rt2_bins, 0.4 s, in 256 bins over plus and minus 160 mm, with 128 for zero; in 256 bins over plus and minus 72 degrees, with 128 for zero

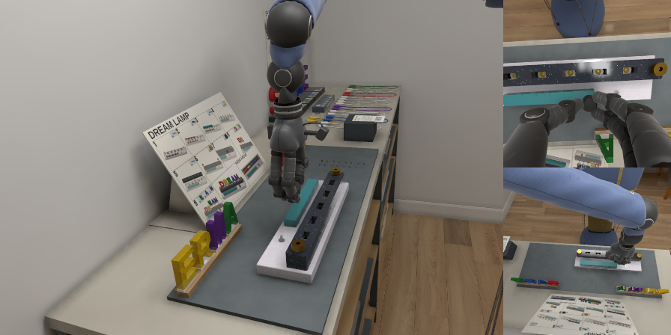R 621 57 984, -1 0 -100, 12 99 0, 12, tips 0 -17 175, 15 18 177, -15 18 177. Base. Camera 372 836 1392, 37 -84 -39, -92 -37 -9

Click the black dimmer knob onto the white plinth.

0 127 179 104 127 128 137 255 128 128 128 128 128 128 128 128 128 128 128 128
